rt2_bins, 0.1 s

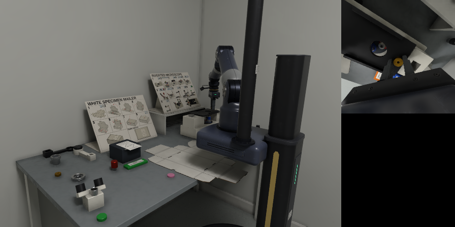R 477 -467 926, 0 -1 -100, 72 -69 0, 27. Base. Camera -442 996 1265, 66 -72 -22, -74 -68 2

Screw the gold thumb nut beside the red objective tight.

0 128 128 128 129 128 128 203 128 128 128
